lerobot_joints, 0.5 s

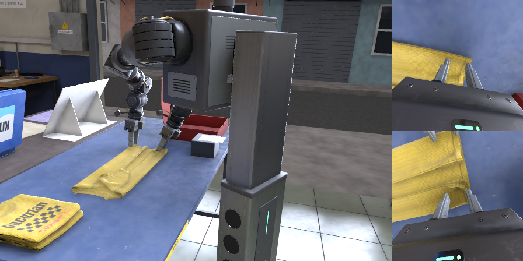R joints 72 21 -115 113 -49 -50 -39, 442 -93 835, 39 20 -90, 45 -89 0, 40. L joints 80 -17 -125 48 -60 7 8, 568 -28 838, 9 5 -99, 45 -89 0, 37. Torso joints 825. Base. Camera -610 823 1331, 65 -71 -28, -73 -68 4
{"right_j1.pos": 71.5, "right_j2.pos": 21.2, "right_j3.pos": -114.7, "right_j4.pos": 112.9, "right_j5.pos": -49.1, "right_j6.pos": -49.7, "right_j7.pos": -38.7, "right_grip.pos": 36, "left_j1.pos": 79.7, "left_j2.pos": -16.8, "left_j3.pos": -124.6, "left_j4.pos": 47.7, "left_j5.pos": -60.4, "left_j6.pos": 6.8, "left_j7.pos": 7.9, "left_grip.pos": 34, "t1.pos": 824.9, "forward.pos": 0.0, "left.pos": 0.0, "turn_left.pos": 0.0}

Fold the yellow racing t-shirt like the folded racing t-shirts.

{"right_j1.pos": 70.4, "right_j2.pos": 21.4, "right_j3.pos": -115.1, "right_j4.pos": 111.5, "right_j5.pos": -46.8, "right_j6.pos": -50.0, "right_j7.pos": -41.2, "right_grip.pos": 36, "left_j1.pos": 77.0, "left_j2.pos": -17.6, "left_j3.pos": -124.0, "left_j4.pos": 43.5, "left_j5.pos": -60.5, "left_j6.pos": 5.9, "left_j7.pos": 5.0, "left_grip.pos": 34, "t1.pos": 825.9, "forward.pos": 0.0, "left.pos": 0.0, "turn_left.pos": 0.0}
